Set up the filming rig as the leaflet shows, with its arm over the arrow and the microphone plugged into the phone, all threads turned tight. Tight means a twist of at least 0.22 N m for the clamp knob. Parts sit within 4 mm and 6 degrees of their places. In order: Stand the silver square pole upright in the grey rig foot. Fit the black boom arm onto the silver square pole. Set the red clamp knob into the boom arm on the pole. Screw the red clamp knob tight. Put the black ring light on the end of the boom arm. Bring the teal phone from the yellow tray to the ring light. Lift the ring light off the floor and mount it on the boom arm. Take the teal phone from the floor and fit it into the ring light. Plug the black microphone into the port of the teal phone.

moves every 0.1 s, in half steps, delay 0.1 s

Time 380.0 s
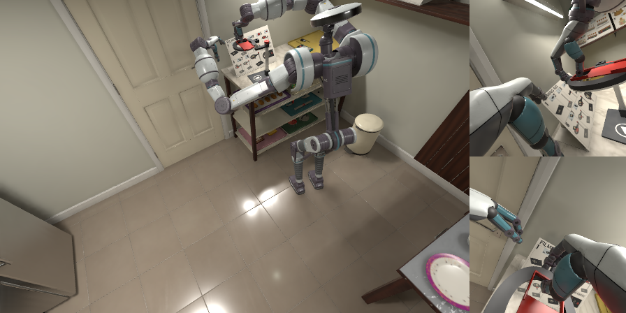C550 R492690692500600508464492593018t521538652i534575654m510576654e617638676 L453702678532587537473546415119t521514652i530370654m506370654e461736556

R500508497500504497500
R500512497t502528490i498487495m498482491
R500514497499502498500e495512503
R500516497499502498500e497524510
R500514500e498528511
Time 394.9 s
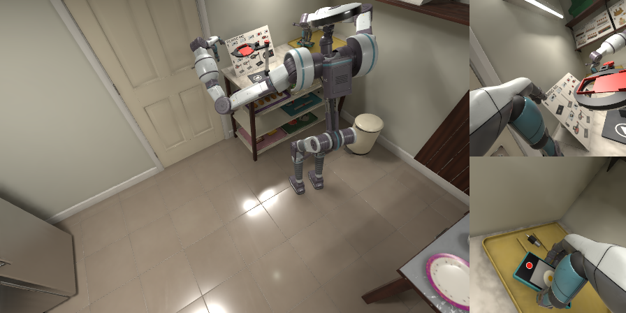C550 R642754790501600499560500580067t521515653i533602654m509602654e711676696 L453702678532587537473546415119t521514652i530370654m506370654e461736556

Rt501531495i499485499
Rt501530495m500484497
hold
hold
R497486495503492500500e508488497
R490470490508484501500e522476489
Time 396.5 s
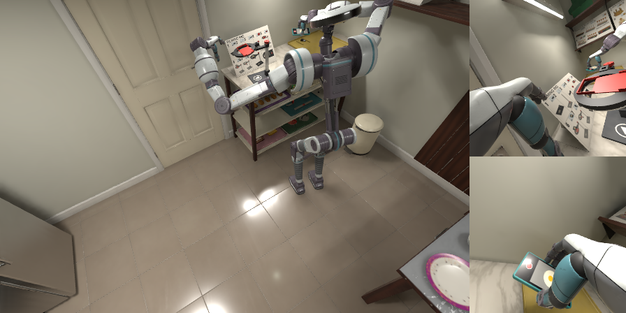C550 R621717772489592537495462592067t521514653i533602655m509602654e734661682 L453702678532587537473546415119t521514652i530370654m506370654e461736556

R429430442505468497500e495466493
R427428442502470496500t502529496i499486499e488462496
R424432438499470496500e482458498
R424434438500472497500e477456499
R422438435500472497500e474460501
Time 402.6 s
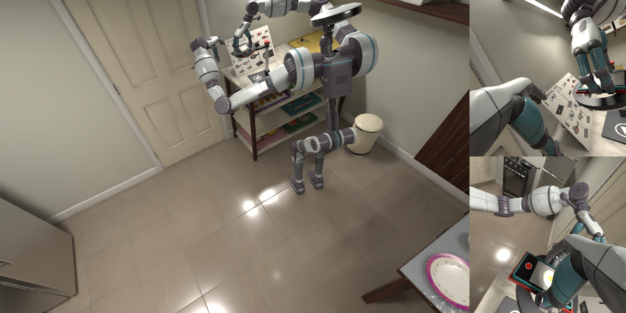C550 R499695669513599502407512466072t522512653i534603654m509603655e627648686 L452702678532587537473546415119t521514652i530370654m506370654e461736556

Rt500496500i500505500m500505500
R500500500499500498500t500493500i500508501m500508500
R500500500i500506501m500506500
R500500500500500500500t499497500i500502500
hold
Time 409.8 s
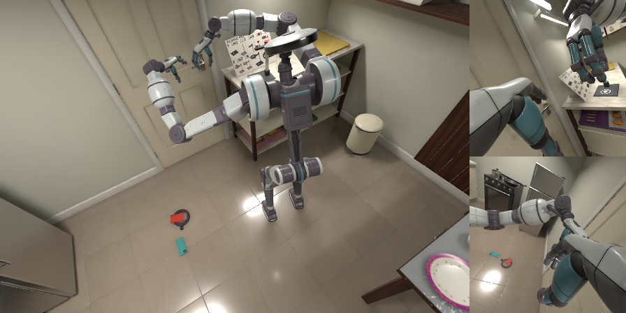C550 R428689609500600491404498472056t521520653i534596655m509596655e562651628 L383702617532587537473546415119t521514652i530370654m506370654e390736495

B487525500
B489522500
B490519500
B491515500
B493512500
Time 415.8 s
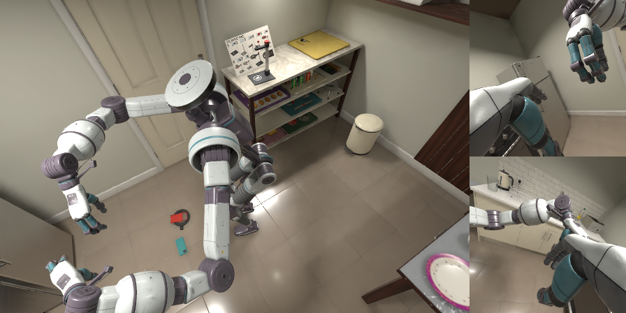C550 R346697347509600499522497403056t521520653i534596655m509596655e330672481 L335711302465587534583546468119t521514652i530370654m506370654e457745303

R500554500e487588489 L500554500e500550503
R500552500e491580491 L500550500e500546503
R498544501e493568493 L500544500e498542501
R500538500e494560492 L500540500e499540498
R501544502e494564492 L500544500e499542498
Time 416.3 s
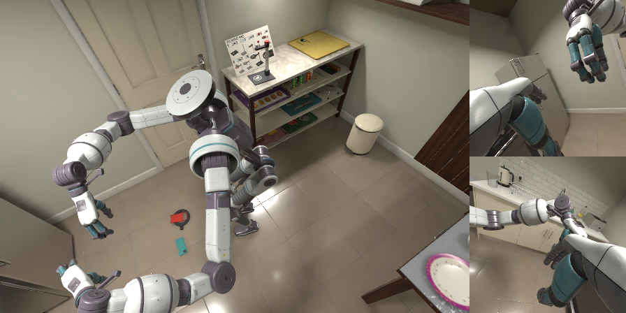C550 R346710347509600499522497403056t521520653i534596655m509596655e328692479 L335724302465587534583545468119t521514652i530370654m506370654e457757304

R500546500e494566492 L500546500e498544501
R499542498e494560492 L500542500e498542501
R500538500e494554492 L500538500e497538500
R503536500e494554492 L500538500e497538500
R502538499e494554492 L500538500e497538500
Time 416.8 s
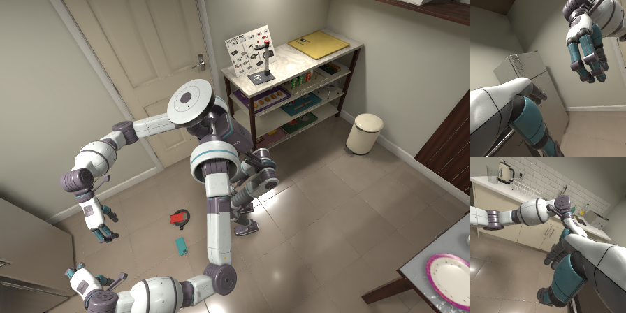C550 R346721347509600499522497403056t521520653i534596655m509596655e326708477 L335735302465587534583545468119t521514652i530370654m506370654e457768304

R500540500e493554493 L500540500e497540500
R498540501e493556493 L498540501e497540500
R497540500e493556493 L498540501e497540500
R500540500e493556493 L500540500e497540500
R500540500e493556493 L500540500e497542500
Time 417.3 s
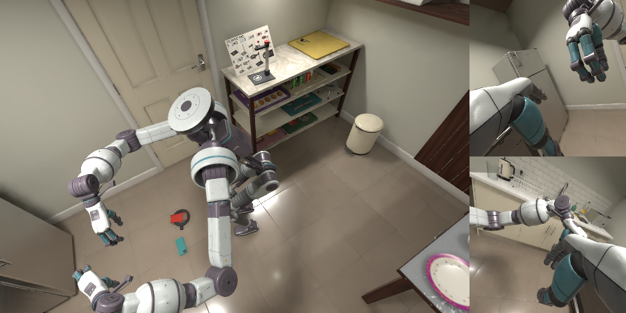C550 R345732347509600499522497403056t521520653i534596655m509596655e324723475 L335745302465587534583545468119t521514652i530370654m506370654e456779304

R500540500e493554493 L500540500e496542498
R500544500e491558491 L500544500e496544498
R500546500e491562491 L499548498e494548499
R499546498e491564491 L499546498e494548499
R500544500e490562490 L500544500e494548499
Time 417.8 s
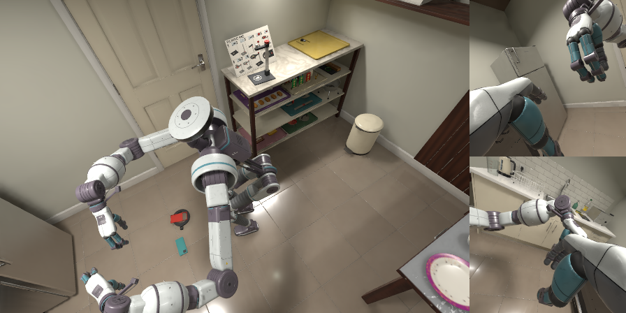C550 R345744347509600499522497403056t521520653i534596655m509596655e322739473 L335757302465587534583545468119t521514652i530370654m506370654e455792304

R500544500e490562490 L501544502e494548499
R500542500e490560490 L500542500e494548499
R500540500e490558490 L499540498e493544497
R500540500e490558490 L500542500e493546497
R500544500e490562490 L500544500e494550499
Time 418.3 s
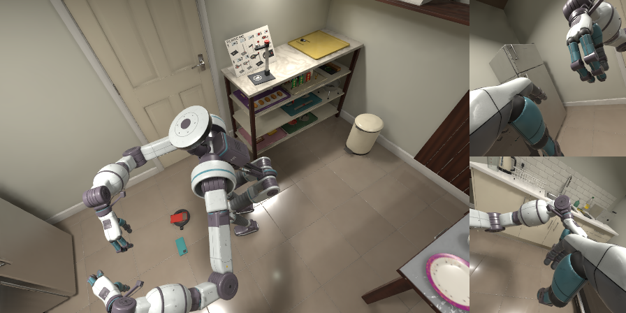C550 R345755347509600499522497403056t521520653i534596655m509596655e319755470 L335768302465587534583545468119t521514652i530370654m506370654e454804303

R500542500e491562487 L500542500e493548497
R500540500e491562487 L500542500e493548497
R501540502e492562486 L501540502e493548497
R501538502e492560486 L501538502e493546497
R502530499e493554483 L501530502e492542496
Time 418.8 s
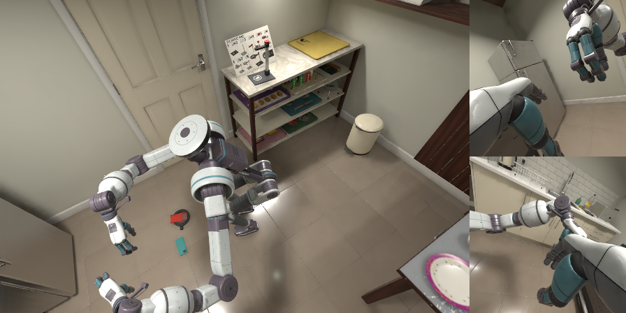C550 R346766347509600499522497403056t521520653i534596655m509596655e317771467 L335779302465587534583546468119t521514652i530370654m506370654e453817303

R502522499e494544485 L502524499e492534496
R503514500e498532487 L502514499e496522498
Re503520490
L501500502
hold
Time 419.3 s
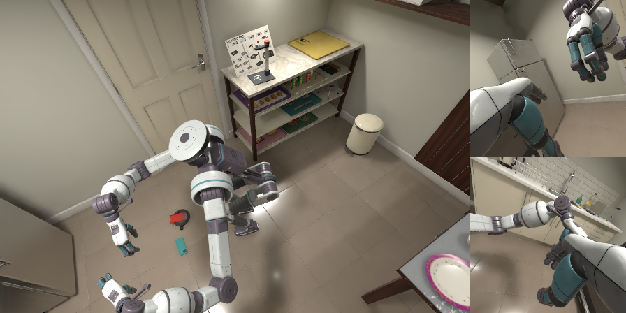C550 R346769347509600500522498403056t521520653i534596655m509596655e317779464 L336782302465587534583546468119t521514652i530370654m506370654e452822302

hold
hold
R500504500i500499500m500499500 L501504502
R500512507497504502500t500504500i500497500m500496500e489498525 L501514509499498498500t500497501i500503501m500504500
R500522517493508505500t500506500m500497500e477490553 L502528516499494496500t500493501i500507501m500507500
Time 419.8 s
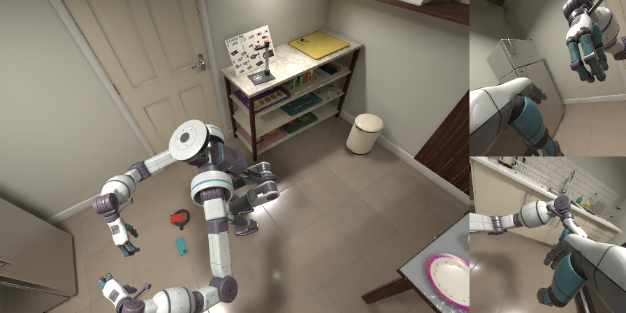C550 R346770347508600499521497402054t521520653i534595655m509595655e316779466 L336783303465588533583545468119t521513652i530371654m506371654e452823303

R495536531487514506500t500501500i500499500m500499500e467488585 L502550530499490491500t500490501i500510501m500510500
R495550538481520508500t500502500i500496500m500497500e466494605 L505572541499486488500t500489500i500510500m500511500
R495562545478524511500t500504500i500495500m500495500e473522610 L506588547498482487500t500490500i500510500m500511500
R497570551477526509500t500504500i500494500m500495500e483554600 L506596550498482487500t500496501i500502500m500502500
R497580554476528507500t500504500m500496500e492580596 L507600551498484487500t500485501i500510501m500506500
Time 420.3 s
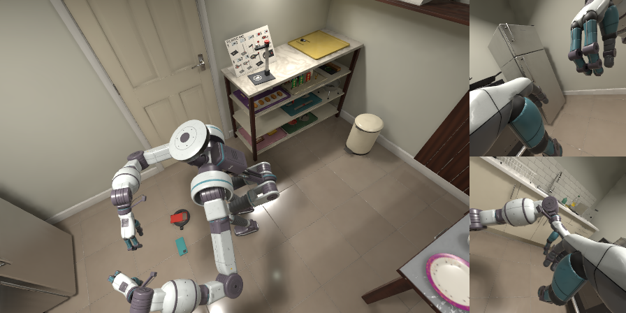C550 R344783357498598482504482402042t522526653i534589655m509589655e309781490 L337802313470591528591536480092t522498653i530386655m506385654e460834310

R495588555476528507500t500508499i500495499m500496499 L506602550498486487500t500497500i500501500m500502500
R494592558479526508500t501517496i499491498m500491497 L506600550497486490500i500501500m500502500
R494596561480524507500t499500500i500501500m500501500 L507600551499488491500t500490500i500507500m500506500
R494598561483522504500t500495501m500503501 L509602550497488492500t500503499i500500499m500501500
R493598559490520503500e537596579 L506602550497490492500e536544551
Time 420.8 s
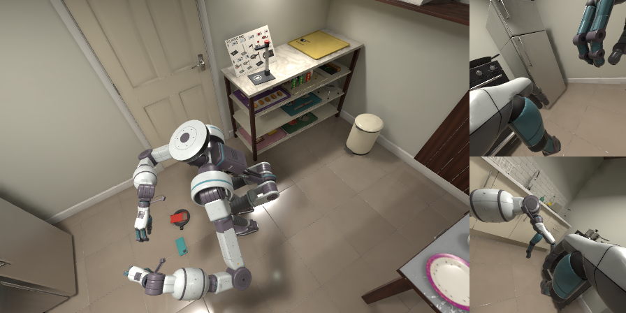C550 R342807371486592464483462409033t521533652i533585654m509586654e313809514 L339829326476594523596527491075t522488654i530393655m506391654e471846322

R493598556494520499500t500496501e539584573 L506602547497490492500t500508499e533544553
R492598555496520498500e545580571 L506602547497490492500i500498500e533540553
R493600556499518498500e550576570 L508602549498490494500m500499500e534538554
R493600556500516497500e551570569 L506602550498490494500e532538558
R492600555500516497500e556566568 L506604547498490494500e530536560
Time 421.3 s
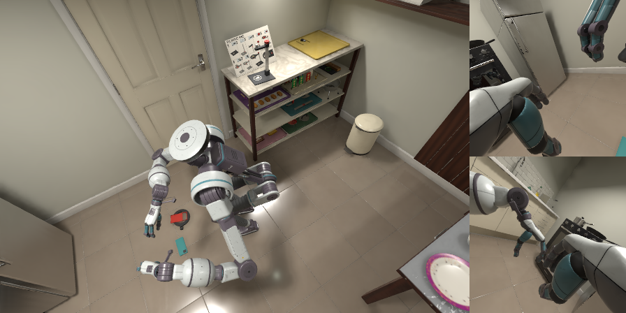C550 R340833386482591463467459415038t521529653i534587655m509587654e325830534 L341857339480596519598520500087t522496653i530388655m506388654e480856337

R492598555500516497500e559560569 L506602547497490495500e527536562
R491598556502516499500e563556568 L506602547497490495500e525536566
R491600556502516499500e567552567 L506602547498490494500e521534568
R492600555500516497500e569546566 L506602547497490492500e518534570
R492600555499516498500e570542563 L506602547495490493500e518534573
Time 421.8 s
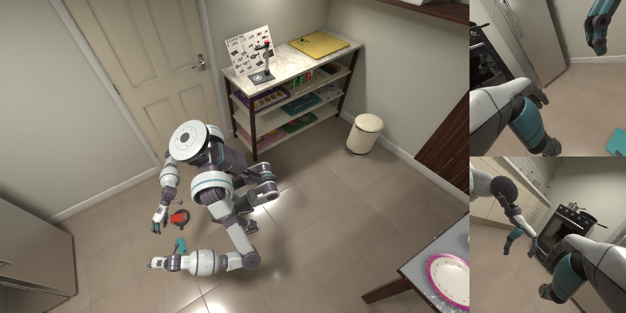C550 R337859401479592466454460420038t521529653i534587655m509587654e341844552 L343884351484597516599515508087t522496653i530388655m506388654e485866354

R492598555499516498500e570538561 L506602547497490495500e516532577
R492600555499516498500e572536557 L505602545497490495500e513532581
R492600555499516498500e573532551 L506602547495490493500e510530583
R492600555500516500500e572528547 L506604547495488493500e508528587
R494598553500516500500e572526542 L507604544495486493500e506526591
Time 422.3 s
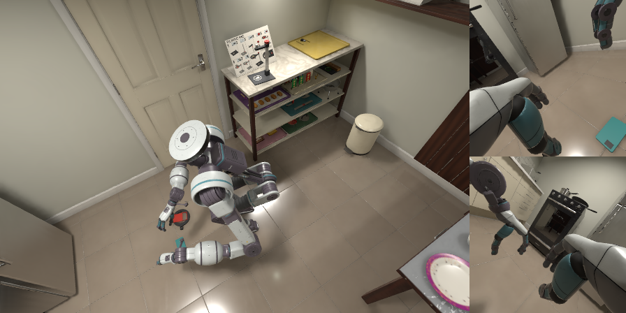C550 R334885416476592469443460428039t521529653i534587655m509587654e360853567 L344912364488599511598510517087t522496653i530388655m506388654e488874376

R494600553499518498500e571524538 L507604544495486493500e503522586
R492600555499518498500 L505604545495486493500e501512560
R491600553499518498500 L505604545494484492500e501508539
R491600553500518497500 L507604544493482490500e496506522
R493600552502518496500 L506602543491480491500e489508515
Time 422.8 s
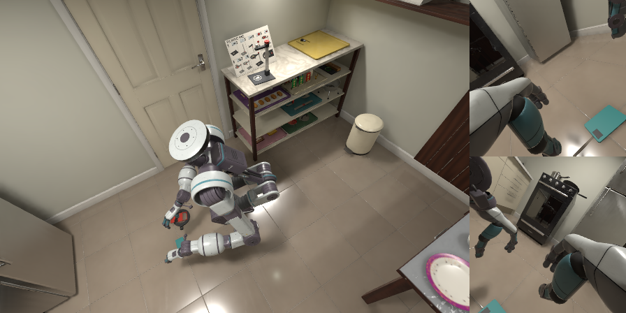C550 R332912430473592472431461438039t521529653i534587655m509587654e377859576 L346939375495600506595503531087t522496653i530388655m506388654e488878390

R493598552504520495500 L503592539491480491500e485508510
R493600552506522491500 L503580532493484493500e483508510
R491598550508524487500 L502556520495488496500e486506508
R490596549508524484500 L501534512496492498500e491504504
R491594546511526480500 L502516506e496502501
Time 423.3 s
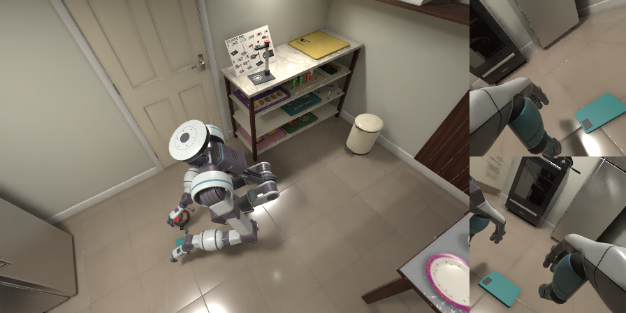C550 R330938444478596482417472452039t521529653i534587655m509587654e388863576 L347957382499600500590501543087t522496653i530388655m506388654e484879392

R488590545512528479500
R491584539512528479500
R493578535512528479500 L500500500
R490568531513526481500e498518467
R494560526512522482500e494514470
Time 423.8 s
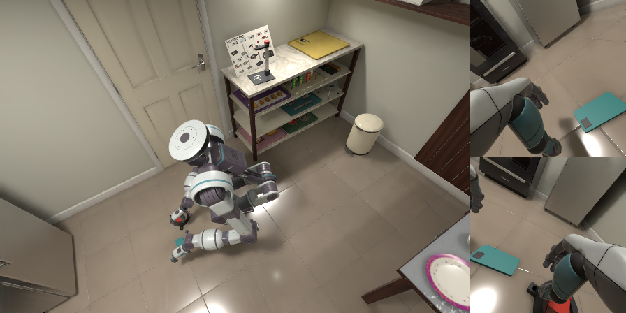C550 R328960455494600495404493473039t521529653i534587655m509587654e391869569 L347958383499600500590501543087t522496653i530388655m506388654e484879392

R494542519508516487500e495510476
R496528512505510494500e500508486
R497514507503506498500
hold
hold
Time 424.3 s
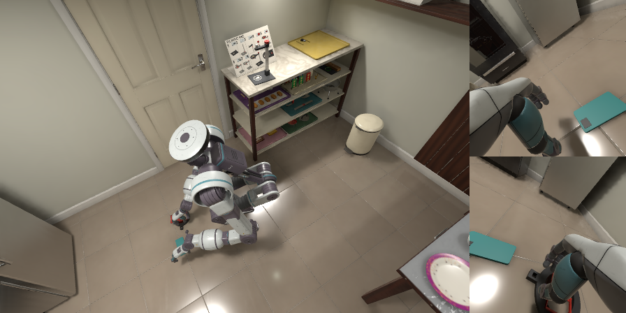C550 R327967458500600500402500481039t521529653i534587655m509587654e390871565 L347958383499600500590501543087t522496653i530388655m506388654e484879392

hold
hold
R497512495
R493524490
R487542482
R484552477
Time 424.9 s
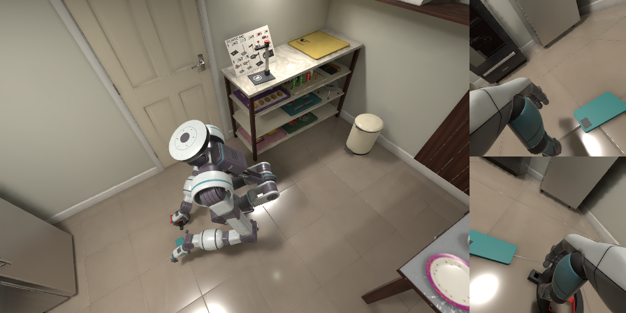C550 R325972456500600500402500481039t521529653i534587655m509587654e390872561 L347958383499600500590501543087t522496653i530388655m506388654e484879392

R487556478500502500500e495518455
R491550484e495514462
R494542492e499510471
R498536497e502508479
R500526500
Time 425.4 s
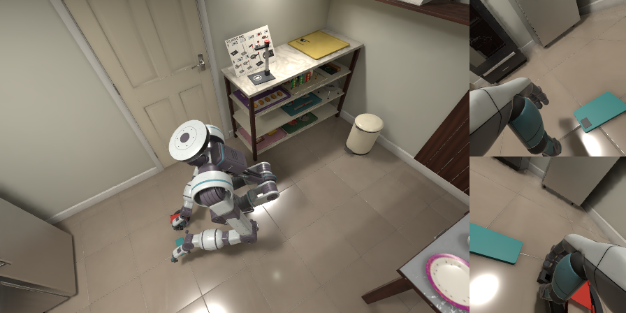C550 R323985453500600500402500482039t521529653i534587655m509587654e389876552 L347958383499600500590501543087t522496653i530388655m506388654e484879392

R502516499
R500508500
hold
Rt500505500i500497500m500497500
Rt500506500i500496500m500496500
Ri500496500m500496500
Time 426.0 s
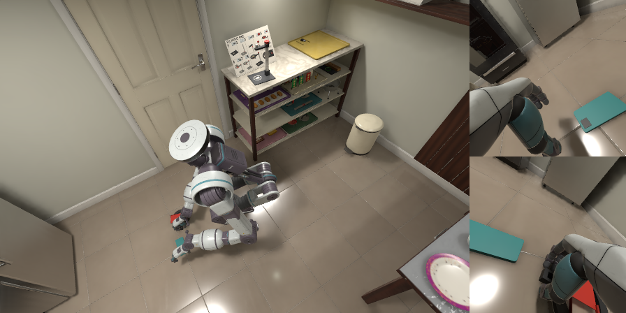C550 R323986452500600500402500482036t521529654i534585655m509585654e390876551 L347958383499600500590501543087t522496653i530388655m506388654e484879392

Rt501507499i500495500m500496500
Rt501508499i500495500m500496500
Ri500495500m500496500
Ri500495500m500496500
Rt500499500i500494500m500499500
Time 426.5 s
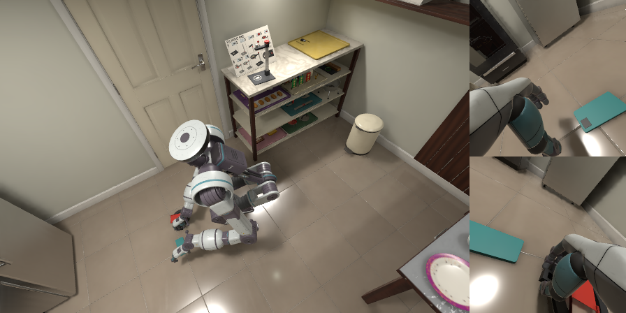C550 R322986452499600500402499482025t522535653i534581655m509579655e390876551 L347958383499600500590501543087t522496653i530388655m506388654e484879392

Ri500493500m500501500
Ri500492499
Ri500491499
Ri499490499
Rt500507499i499493498m500497499
Rt502520495i498488496m499491497
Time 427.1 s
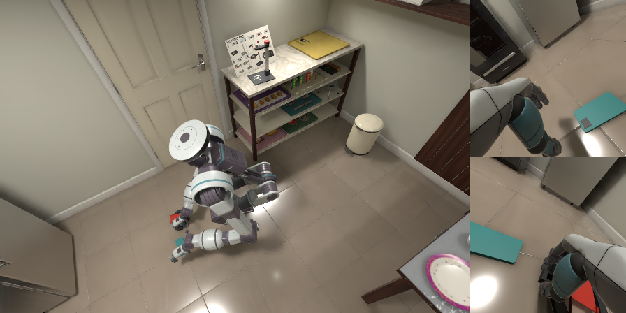C550 R322986452499600500402499483025t521533653i535577656m509580654e390877551 L347958383499600500590501543087t522496653i530388655m506388654e484879392

Rt503531490i497483493m499486495
Rt503531488i496480492m499487494
R508504501t503531489i496479492m499486494
R508498501
R504484502
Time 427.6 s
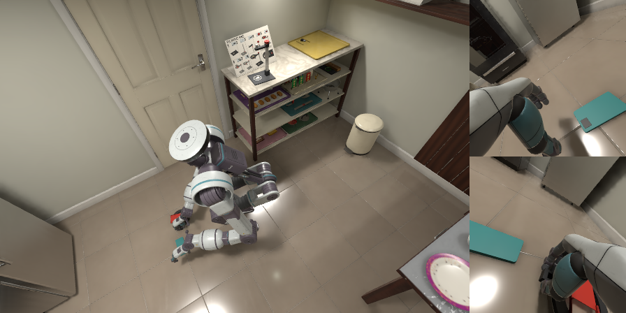C550 R323986452499600500402499482020t521537653i534577655m508577654e390877551 L347958383499600500590500543087t522496653i530388655m506388654e484879392

R500468500
R497460500
R500464500e490490517
R500472500
R500484500
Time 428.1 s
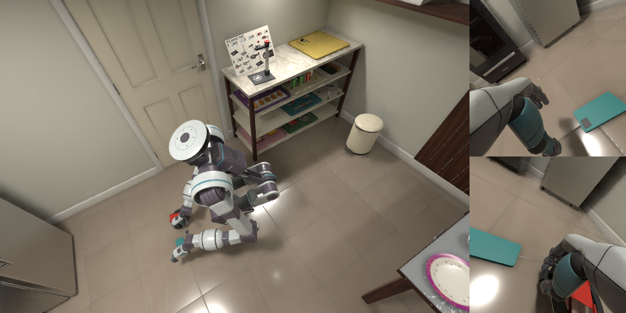C550 R323977453500600500402500482020t520537653i534576655m508578654e389874555 L347958383499600500590501543087t522496653i530388655m506388654e484879392

R500494500
hold
hold
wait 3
R498488504
R497474510503500500500 L498500501
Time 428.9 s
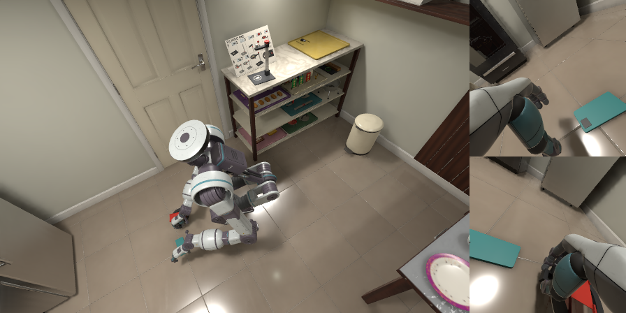C550 R323976453500600500402500482020t520537653i534576655m508578654e389874556 L347958383500600500590500543087t522496653i530388655m506388654e484879392

R494454516 L496504505e495502493
R493440522t505531489 L493510515t500499500i500501500m500501500e491502487
R491426529501500502500 L487518526e481504484
R491418536501502504500 L479526537e471506486
R487414544500504510500 L475534547i500501500m500501500e466512507
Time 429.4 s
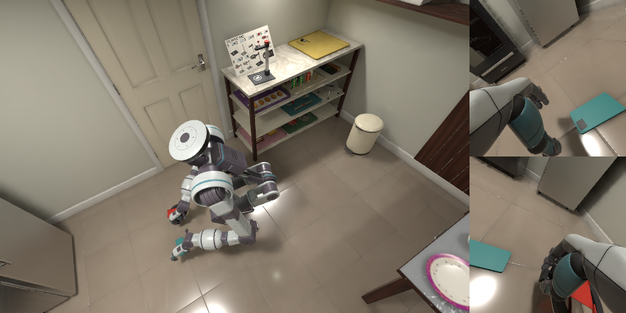C550 R321959459498600500402498483020t520537653i534576655m508578654e388869567 L344962388500600500590501543086t522495653i530389655m506389654e480880389

R484414550500506514500 L475538555t500498500e463514509
R483414556498510518500 L473538559502502499500t500499500i500501500m500501500e457512494
R483414559499510523500 L474538553e455510495
R480414561500512524500 L473534549e457510506
R481418560499512523500 L476532546500500500500e460510496
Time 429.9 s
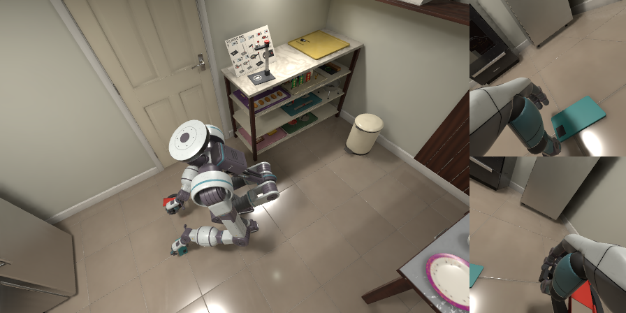C550 R316936474481598499402481491020t521537653i534576655m508577654e392860583 L337972402500600500591500542084t522494653i530390655m506390654e469883391

R482422557499510520500 L483524534e468506493
R486432549501508519500 L489516523
R487448536502508516500e508478529
R493468525501506512500
R495484511
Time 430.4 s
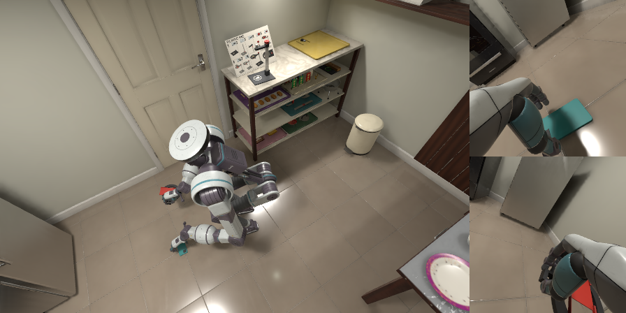C550 R312920485466594499406466498020t521537653i534576655m508577654e395853593 L334976407500600500591500542084t522494653i530390655m506390654e465885391

L500500500
hold
hold
hold
L496508505e489502495
L492518513497500500500e480502492
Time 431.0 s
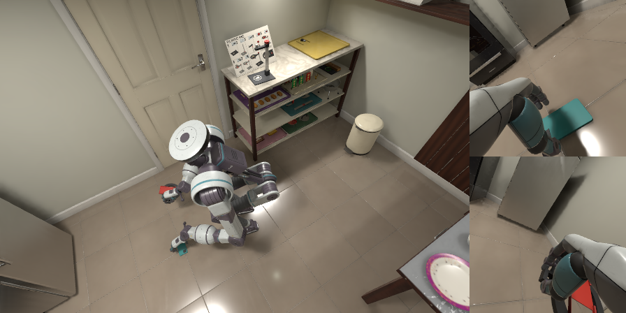C550 R311919485465594499406465499020t521537653i534576655m508577654e395853593 L334976408500600500591500542084t522494653i530390655m506390654e464885390

L488528521e468504493
L486534525496500498500e460504492
L488536521496500498500e459504487
L492532513497500500500e471504494
L496526505e485502503
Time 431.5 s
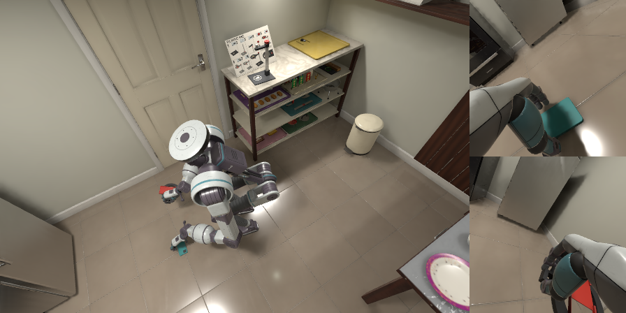C550 R311920485466594499406466499020t521537653i534576655m508577654e395853593 L331985412501600496591500543084t522494653i530390655m506390654e455886388

L500522503e492502506
L498516501e493500505
L500512500e495500503
L500508500e497500502
Le498502501
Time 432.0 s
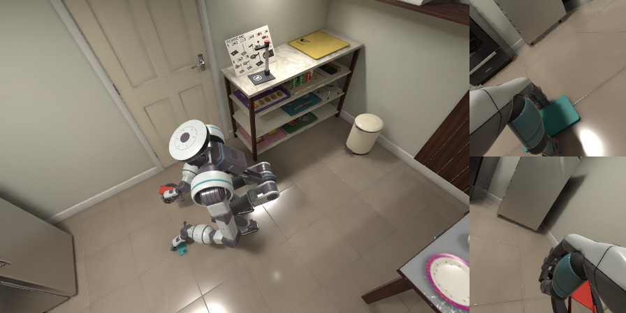C550 R312919485465594499406465499020t521537653i534576655m508577654e395853593 L331988412501600497590501543084t521495653i529391654m506390654e454886389

Lt500498501
Rt506532489m500486494 L503508500
Li501499500
Lt501497500
hold
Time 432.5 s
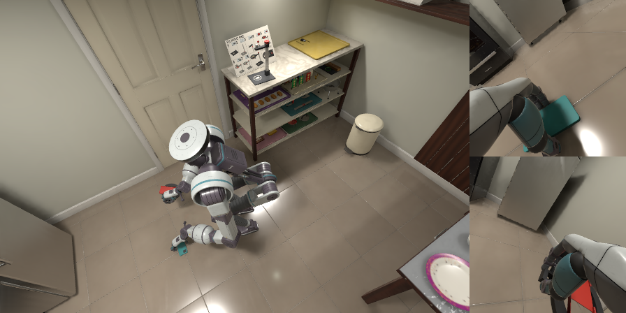C550 R312919485465594499406465499020t522536653i534576655m510577654e395853593 L331987412501600497590500543084t521495653i529391654m506390654e454886389

hold
L503508500501500502500
L503506500503500500500t501497500i501502500m500502500
Lt501494500i500506500m500505500
Lt500491500i500510500m500509500
L503506500t500488500i500512500m500512500
